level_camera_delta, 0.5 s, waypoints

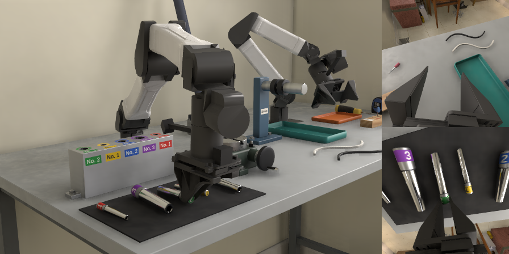R -9 296 820, -4 100 4, 74 0 67, 18. L 477 208 1430, 24 63 -74, -97 12 -21, 75. Camera 316, 0 20 98, 100 2 0

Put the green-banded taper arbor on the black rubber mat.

R500502500499500500498
